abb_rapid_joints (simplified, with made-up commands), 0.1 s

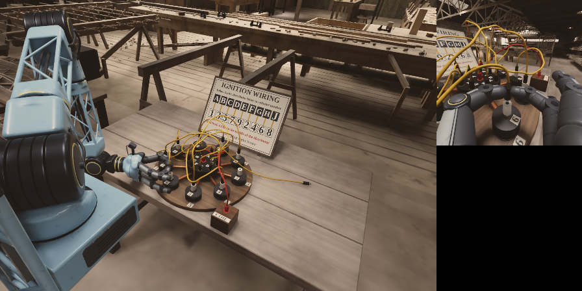R joints -49 68 -6 125 -73 81 -79, 496 37 978, 46 -89 -1, -89 -46 0, 5, tips 0 -17 157, 30 94 176, 0 11 160, -30 97 176. Torso joints 646. Base. Camera -121 -454 1621, 75 35 -56, 46 -88 6
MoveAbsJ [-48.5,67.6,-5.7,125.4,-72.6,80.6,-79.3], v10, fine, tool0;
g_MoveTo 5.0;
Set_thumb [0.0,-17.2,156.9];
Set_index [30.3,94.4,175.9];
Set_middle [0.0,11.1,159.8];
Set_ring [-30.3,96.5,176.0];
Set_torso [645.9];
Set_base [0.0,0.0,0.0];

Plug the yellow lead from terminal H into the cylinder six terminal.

MoveAbsJ [-48.5,68.1,-5.7,125.1,-72.6,80.6,-79.2], v30, fine, tool0;
g_MoveTo 0.0;
Set_thumb [0.0,-1.4,146.4];
Set_middle [0.0,-13.1,144.3];
Set_ring [-30.3,96.3,176.1];
Set_base [-0.1,0.0,0.0];
